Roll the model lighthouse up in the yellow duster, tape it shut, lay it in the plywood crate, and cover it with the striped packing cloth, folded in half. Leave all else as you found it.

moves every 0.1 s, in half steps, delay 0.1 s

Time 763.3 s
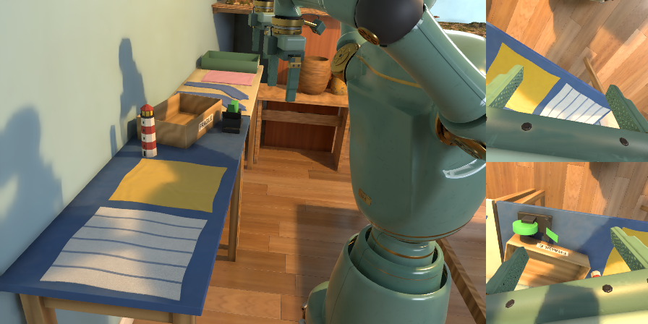C526 R522560574499600500526500404110e593508595 L531561468501600499527499404110e559509402

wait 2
Re498496504 L500502500e500498500
R500502500e497492510 Le498494500
Re495488514 Le500490500
Re493484516 Le500486500
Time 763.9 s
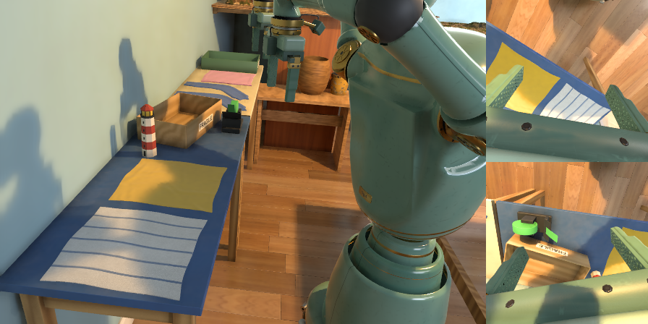C526 R522560574499600500526500404110e592507596 L531561468501600499527499404110e559508402

Re493482516 Le500486500
Re493482518 Le500484500
Re493482518 Le500484500
Re493482516 Le502484500
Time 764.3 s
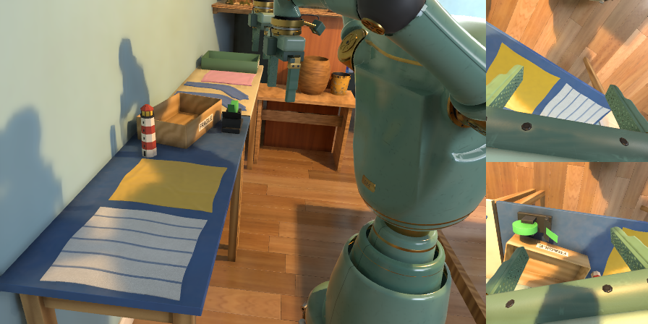C526 R522560574499600500526500404110e591504600 L531561468501600499526499404110e559505402

Re493484514 Le502486500
R500498498e495486512 L500498500e502486502
R502496500e497490510 Le502488502
R502496500e498492506
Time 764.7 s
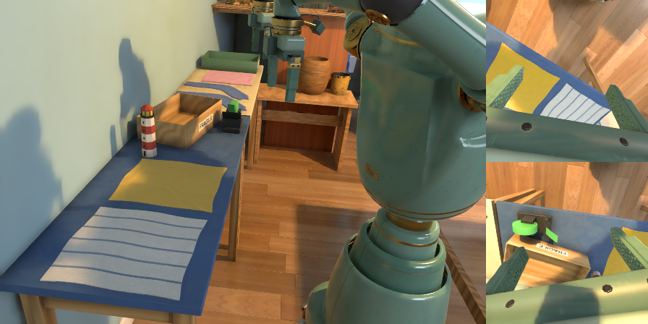C526 R522560573499600500526500404110e589500603 L531561468501600499526499404110e559501402

hold
hold
hold
hold
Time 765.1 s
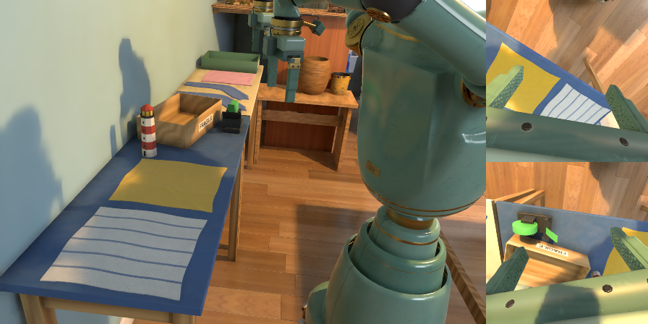C526 R522560573499600500526500404110e589499604 L531562468501600500526499404110e560500403

L502496500
hold
R492504495500490504500 L503502492500506500494
R477514487503474510500 L507508478500518500500
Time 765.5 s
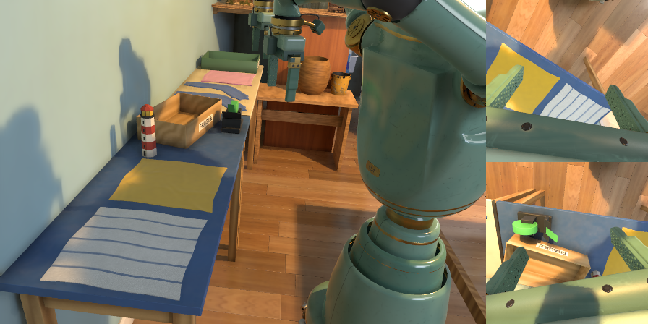C526 R522560573499600500527500404110e589499604 L531561468501600500526499403110e560500403

R467522478505460514497 L510512465500526500494
R460526474507452518500 L510514461500528500500
R458526473509448517496 L511516459500530500493
R456526473509448517500e461564514 L513516459500532500500
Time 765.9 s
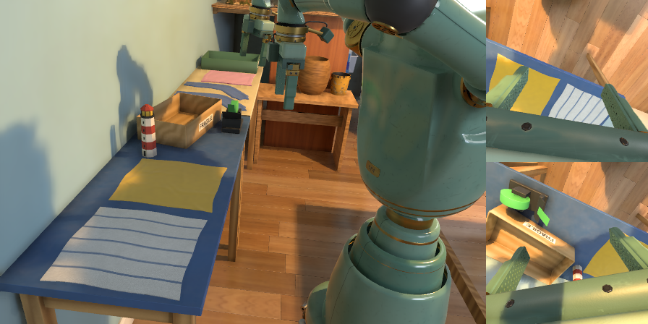C526 R515565569488599502555508417105e584507607 L533564461501600500507500400091e560504395

R456528473511450517500e461568513 L513516455500534500493
R456526473513450519500e462566506 L511516455500534500500
R458526473515450519497e462568500 L511516455498534500493
R456526473517450517507 L513518455498534500500
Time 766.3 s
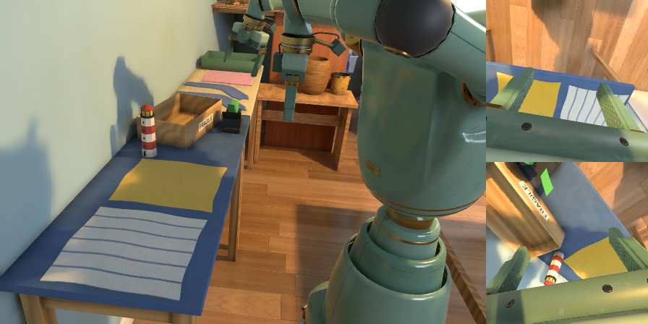C526 R506570564476597503578521441105e575521609 L535567453501600500484500401084e562509385

R456526473519452517500 L513518457500534500493
R456526473521454517500 L511516457500532500500
R458526473523452517496 L513516455500532500493
R458526473525454516500 L513516455498534500500
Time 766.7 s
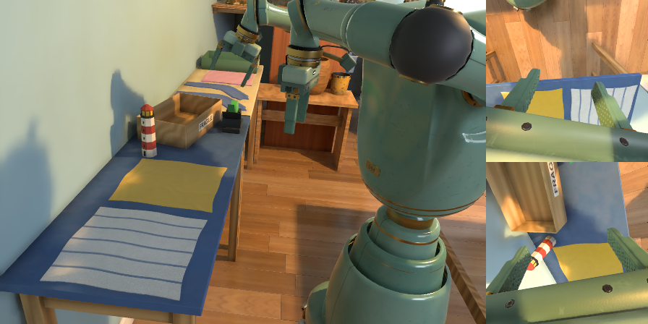C526 R497577558462593504590538476102e566539608 L538571443500600500459500409070e565516376

R458526473527454516495 L513518457498534500493
R458524473527454516500 L513518457498534500500
R458526475529456516500 L513516457500534500493e524536464
R458526475531458516500 L513516455500534500500e526536466
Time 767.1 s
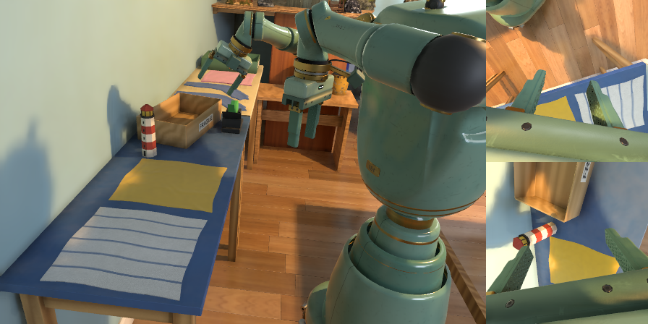C526 R486583551448585506584550521097e560553602 L541576432500600500434500425049e570522367

R458526473531458516496 L513518455498532500493e530532464
R460524472533460516500 L513516457498532500500
R460524474535460516500 L513516457500534500493
R458526475537462516500 L513518455500534500500
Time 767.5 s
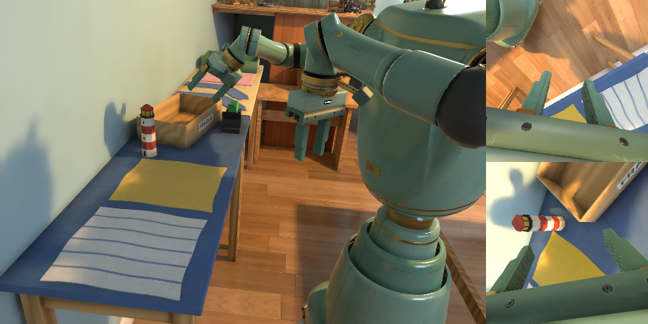C526 R477589545436577508566549557093e556564596 L544579423500600500417500444035e576530360

R458526473539462514497 L513518457498532500494
R458524475539464514500 L512514461498530500500
R458524475539464516500 L510514465500528498495
R458526475541466515500 L510514465500526500500
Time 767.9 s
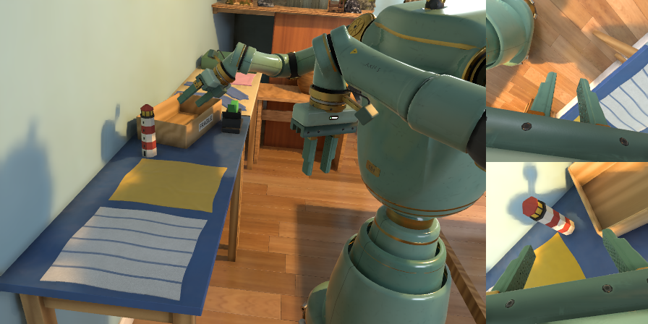C526 R467594539426567509541533585090e553571590 L546583414500600500406500465024e584535354

R456526475543468513496 L508510473498520500500
R452528475543470513500
R451532483537476512500
R449534493522484507500
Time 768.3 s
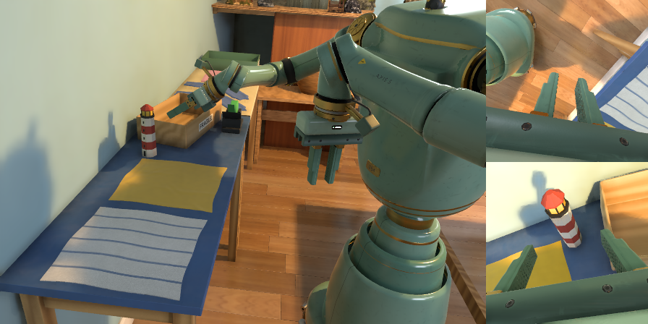C526 R457601534418556511517507598086e549575584 L547585410500600500403500476024e588538351

R462524500510492503500
R484510503
hold
hold
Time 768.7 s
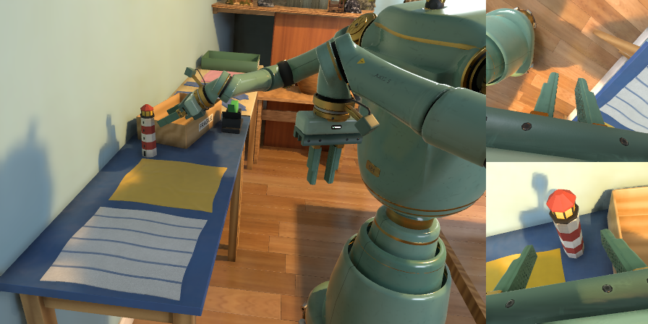C526 R451605533416553511512500599086e546576580 L547585410500600500403500476024e588538351

R500500502
R490506503
R476514506
R464522508
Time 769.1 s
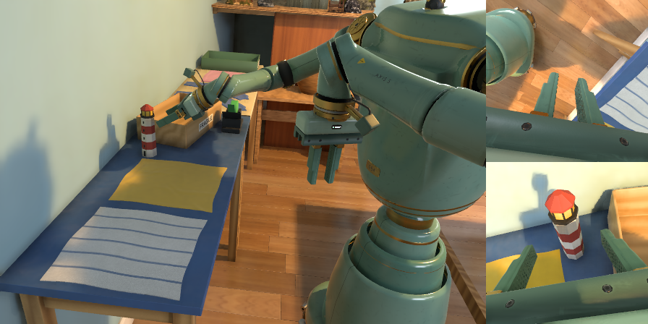C526 R449606534416553510512500599086e546576580 L547585410500600500403500476024e588538351

R458524509
R462524508
R468520506
R472514506
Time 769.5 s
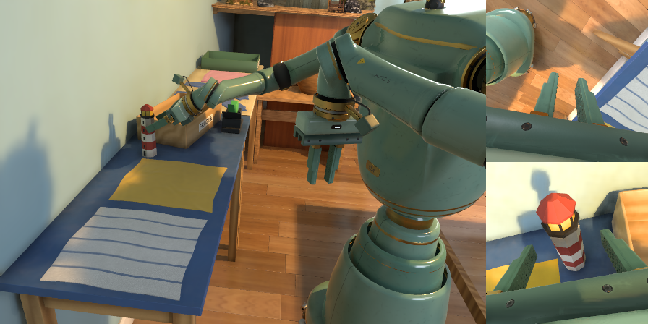C526 R441612535416554511512500599086e543577576 L547585410500600500403500476024e588538351

R476514506
R482510503
hold
R500500500
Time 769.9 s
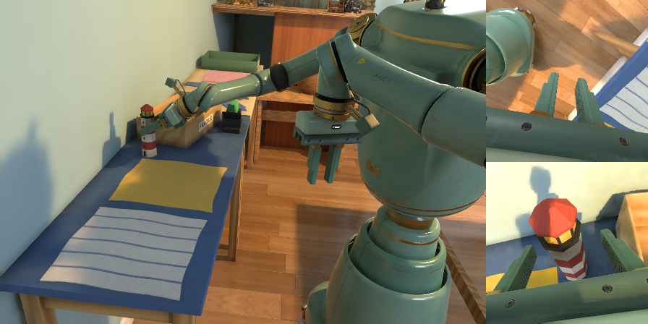C526 R436614536416554510512500599086e541577572 L547585410500600500403500476024e588538351

R502498502500500502460
R502500502500500500460
R500500500500500500460
R500498500500500500477
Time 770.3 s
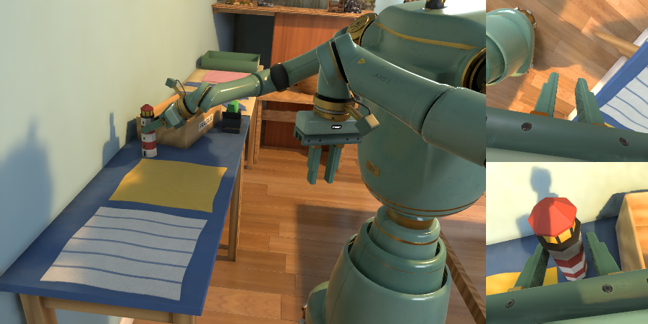C526 R436615536416553510512500599047e541577572 L547585410500600500403500476024e588538351

hold
hold
R502496500
R502484500
R500470500
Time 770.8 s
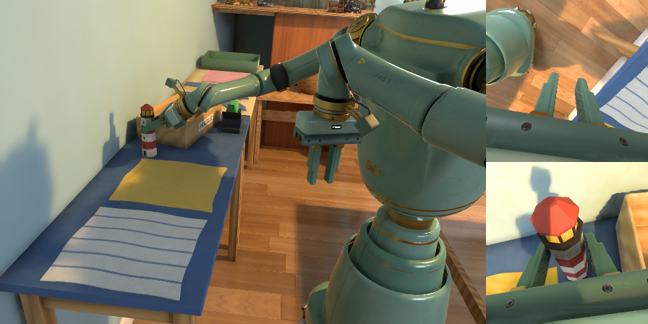C526 R436614536416554510512500599047e541577572 L547585410500600500403500476024e588538351

R500466500
R502468500
R502478500
hold
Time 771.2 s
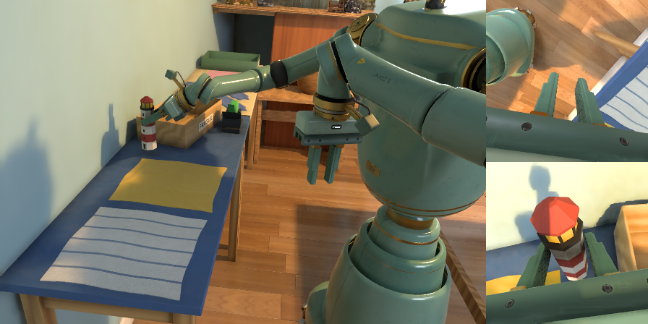C526 R436608536416553510512500599047e540575574 L547585410500600500403500476024e588538351

hold
hold
R521500479488504493500
R541502455475508486500
R554504440471510480500
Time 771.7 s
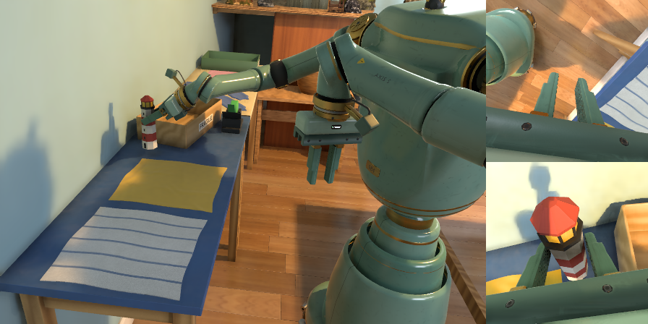C526 R438608534417556509513503599047e540575574 L547585410500600500403500476024e588538351

R560506432466510476500
R562506430466512474500
R564502430466514474500
R564502430466514472500
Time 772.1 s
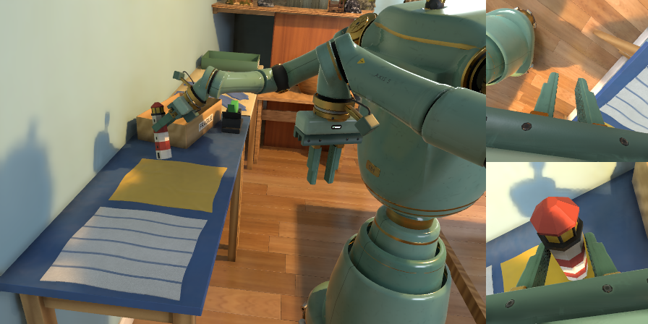C526 R450609521428570500524524594047e541578571 L547585410500600500403500476024e588538351

R564504430468516472500
R564504432470516472500
R566502430470516470500
R566502430470518468500
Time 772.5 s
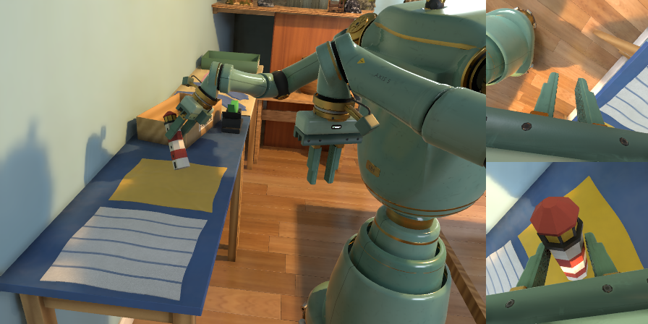C526 R464610506443582490540538583047e540582565 L547585410500600500403500476024e588538351

R564502430472518470500
R564502430474518470500
R566500430474520468500
R566500430476520465500
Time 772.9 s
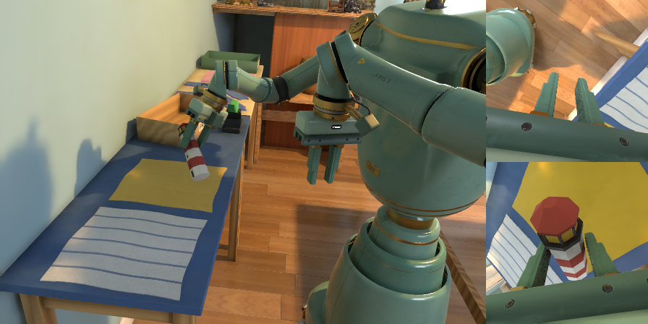C526 R477610491461589478560543567047e539585558 L547585410500600500403500476024e588538351

R566500430476518465500
R568502430478520465500
R568506430480520465500e506516462
R564510432480518463500
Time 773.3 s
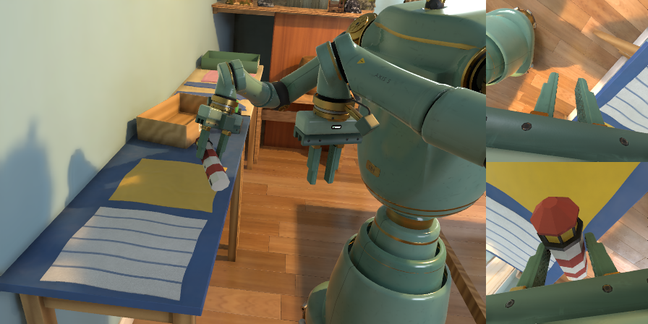C526 R491611476480592466579535550047e538587550 L547585410500600500403500476024e588538351

R564514432482518463500
R564516434484520463500
R564520434484518463500
R556518442486516467500e522524465
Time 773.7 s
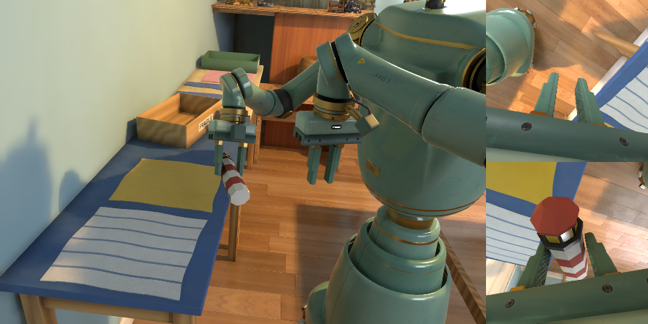C526 R505614461500590456593517533047e541591542 L547585410500600500403500476024e588538351

R545516455490512475500
R526506474495506486500
R510502493498502496500
R500498500
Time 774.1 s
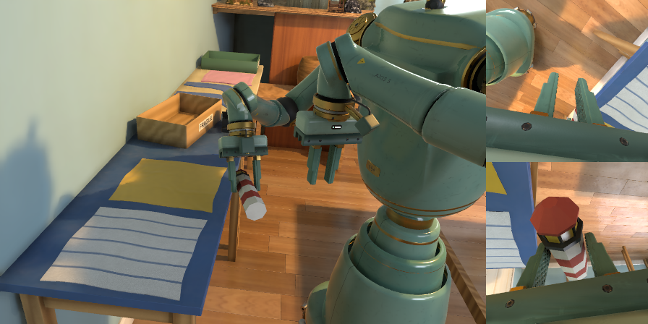C526 R515617451512585449597500524047e544595537 L547585410500600500403500476024e588538351

hold
hold
B501500498
B504500495
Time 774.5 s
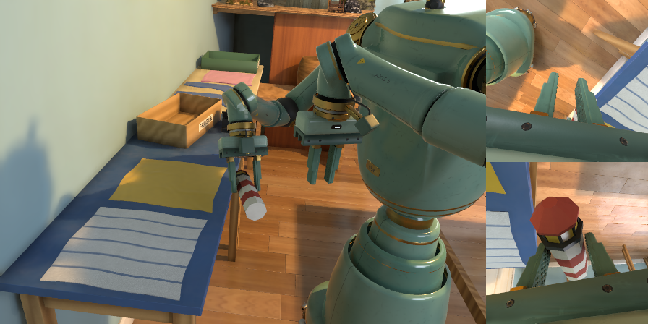C526 R514617451512585448597500524047e544595537 L547585410500600500403500476024e588538351

B507500492
B510500489
B513500486
B515500483
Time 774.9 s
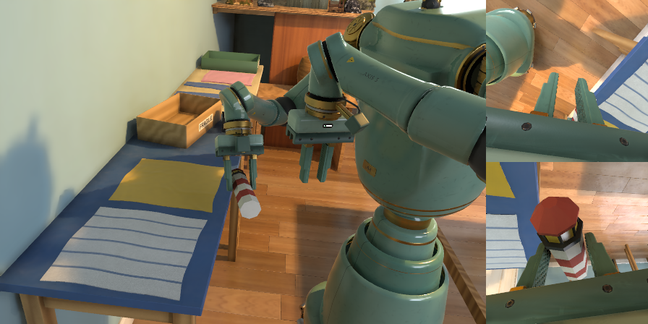C526 R511617453511585448598501522047e543595538 L543585411500600500402500478024e582538351

B517500480
B519500478
B521499476
B523499474
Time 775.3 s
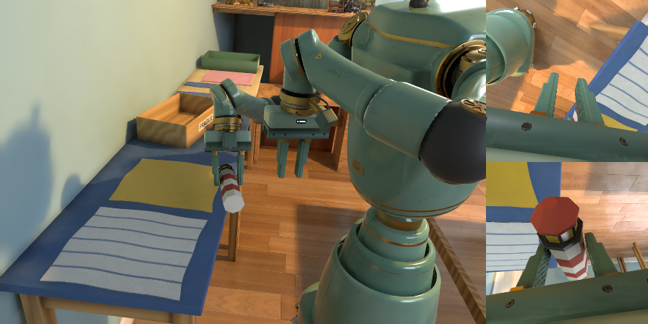C526 R502617458508585448599501516047e539595541 L532585415500600500401500484024e568538352

B524500473
B525500471
B525499471
B526499471
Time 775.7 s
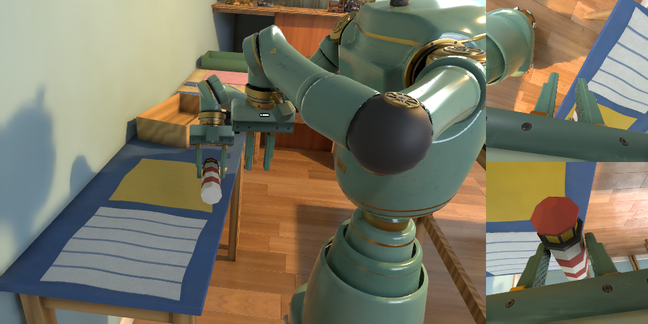C526 R491617467504585447600501508047e534595546 L517585421500600500400500492024e547538356

B525500471
B525500471
B524499472
B523499474
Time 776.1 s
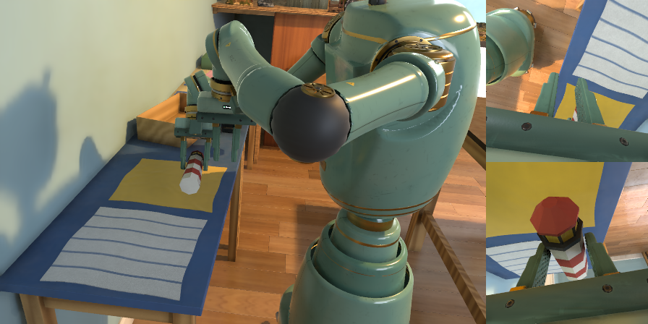C526 R481617475500585447600500500047e529595552 L503585428500600500400500500024e526538361

B521500476
B519500478
B517500480
B516500483
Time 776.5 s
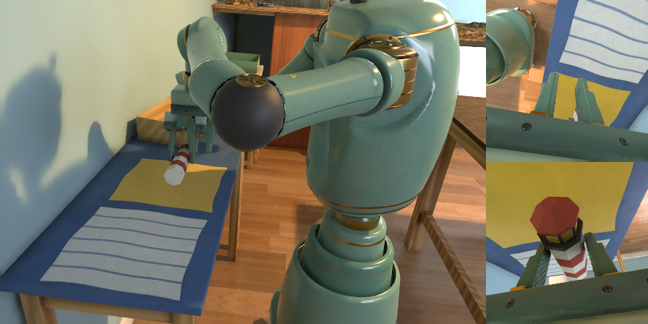C526 R471617485496585447600500492047e526595558 L489585436500600500400500508024e508538368

R502498500 B513500486
B510500488
B507500491
B504500495
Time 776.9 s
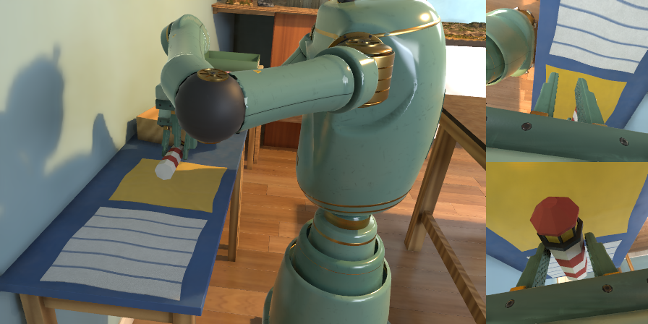C526 R465617492493585448599500487047e524595561 L480585442500600500401500513024e497538372

hold
hold
R501524490
R501550484500498500500
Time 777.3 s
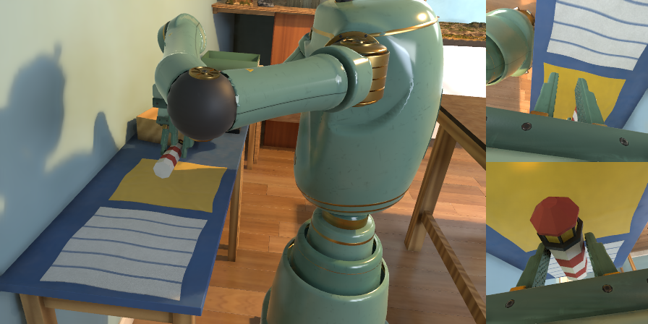C526 R464617493492585448599500486047e524595562 L479585443500600500401500514024e495538373

R501558486
R502552494
R502538498500500500500
R502526500
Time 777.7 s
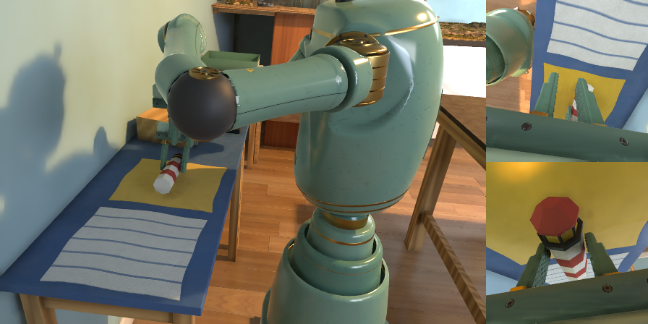C526 R464629490493585448599500487047e527598558 L479585443500600500401500514024e495538373

R502514502
R502504502
hold
hold
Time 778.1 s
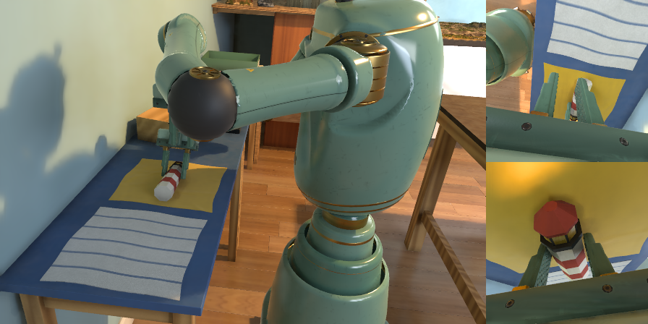C526 R464632491493585448599500487044e528599557 L479585443500600500401500514024e495538373

hold
R500500500500500500523
hold
hold
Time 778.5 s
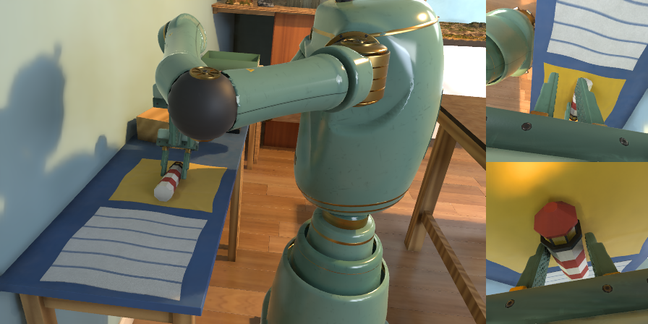C526 R464632491493585448599500487063e528599557 L479585443500600500401500514024e495538373

hold
R502494500 L502504502
R502472506 L509526515
R505446512500500500496e489488515 L518552533
R513434519506500500500e483482523 L525574547
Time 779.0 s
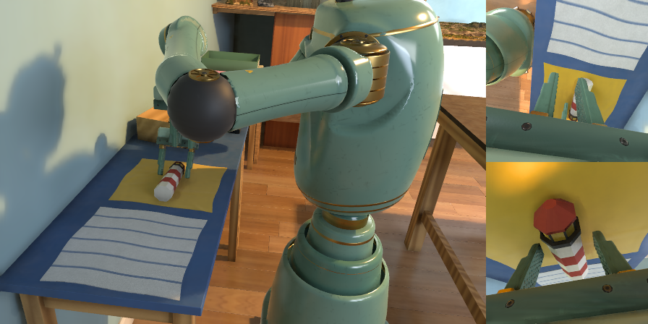C526 R464630491493585448599500487067e527598558 L480587444500600500401500514024e495539374

R529438522516500499486 L529588552
R556466525532500496500 L531592554
R580498527546500493486 L531592554500498502500
R592522530550500493500 L531592554
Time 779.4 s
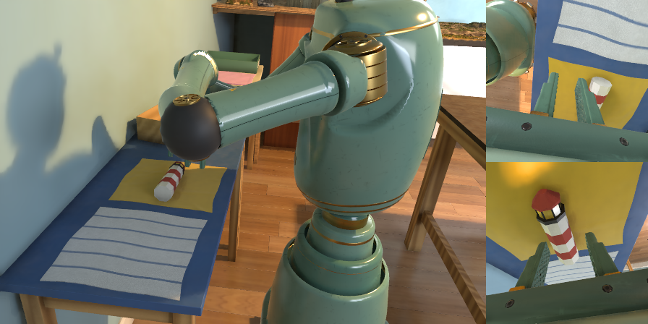C526 R471618495494591459599501487049e524594564 L486605455500600499401500514024e490552383

R594536530548500493491e489482517 L529592554
R584548525540500493500e498494506 L527586550e511572545
R569554520530500494500e506504500 L523576543e514566539
R545544511518500495500e510510497 L516556527
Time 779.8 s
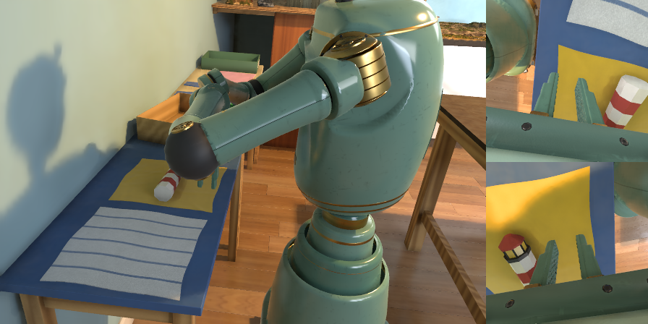C526 R490626501498600491599501487026e522590569 L492625466500600499401500513024e490566394

R524534506510500497500e512512495 L509540513
R510530501e514514493 L502532504
R504526500502498500503e516516495 L500528500
R502516500 L502516500
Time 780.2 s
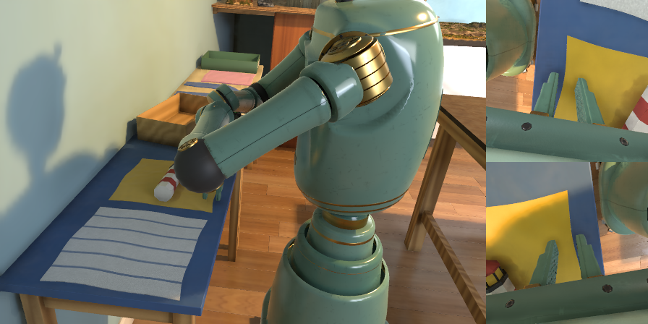C526 R496633503500600500599500487026e525593568 L494634470500600499401500513024e493574398

R500504500500500500496 L502508498
hold
hold
hold
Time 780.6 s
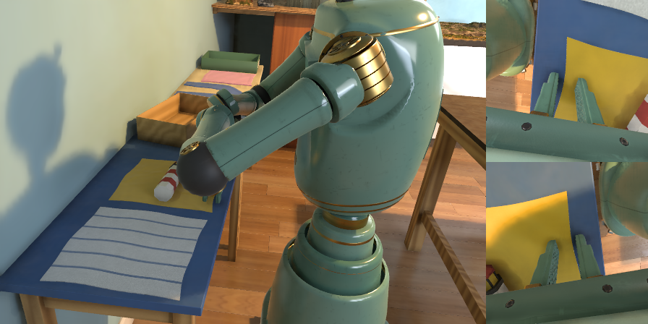C526 R497636503500600500599500487024e526594567 L494636470499600500401499513024e493575398

hold
R500504500
R500506500
hold
R500506500
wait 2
R498504502 L498506500
R494504502500500498494 L494506500500500498494
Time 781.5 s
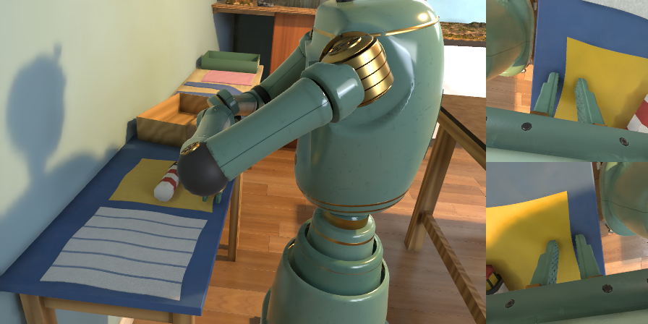C526 R497636503499600500599501487024e526595567 L494636470499600500401499513024e493575398

R492504503 L492506501
R490504501500500500489 L492506499500500498491
R488504503 L488506499
R490504503 L490506499
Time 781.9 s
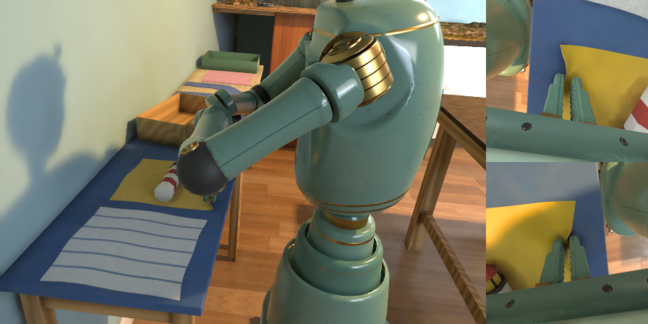C526 R495636503500600500599500487009e526594567 L493636471499600501401499513009e493575398

hold
L496506498
R498504502502500500495 L498506498498498500495
hold
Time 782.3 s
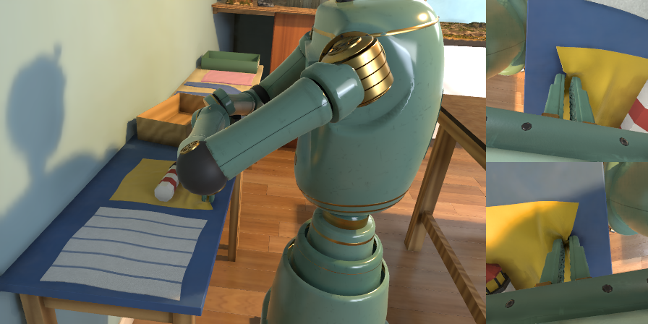C526 R494636503500600500599500487009e526594567 L492636471500600501401500513009e493575398

hold
R498504500500500500500
hold
hold
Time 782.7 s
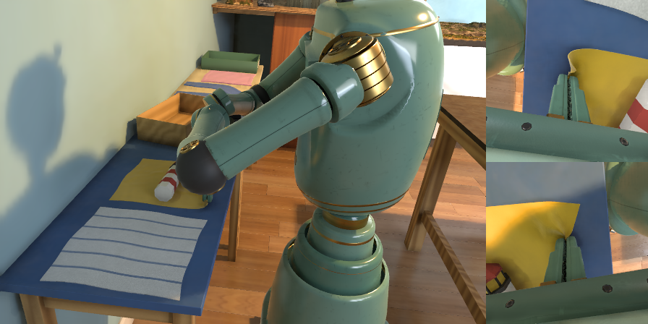C526 R494636503500600500599500487002e526594567 L491636471499600500401499512002e493575399

R500504502
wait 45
R498502502 L498504498
R488490503 L488490501
R478474503 L478476501
R476466504 L476468502
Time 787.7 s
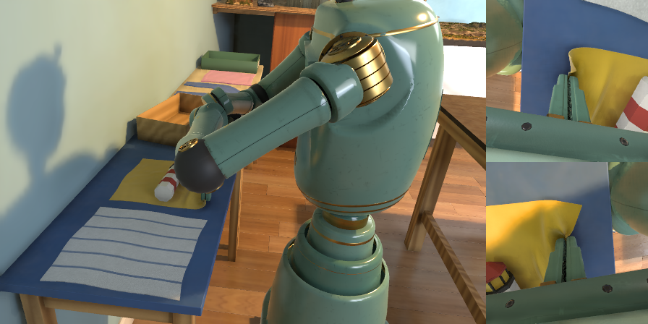C526 R492635503500600500599500487002e525594567 L490635471499600500401500512002e492574399

R478468503 L478468501
R486482503 L486480503
hold
hold
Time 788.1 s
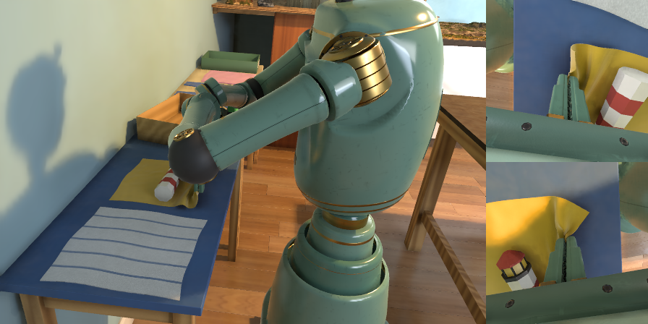C526 R488630504500600500599500487002e520589567 L486630471500600500401500512002e490570399

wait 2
R482486505500500494500 L480486501500500494500
R461472511499500486500 L458474505499500488500
R447468513499500482500e463466488 L444468508499500482500
R443470514497500480500e463466482 L442470508497500478500
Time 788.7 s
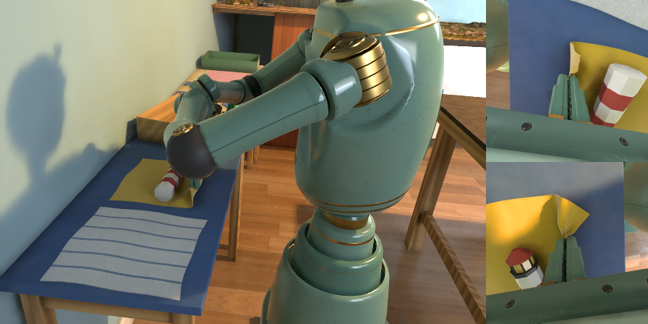C526 R485628505503600500599497488002e516586567 L483628472502600500401502512002e488567401

R443476514496502476500e462464476 L440474506496500476500
R443482512496502474500e462462466 L442482506496500476500
R446492509498500476500e465468460 L446494505496500476500
R450500509499500482500 L450502503497500480500
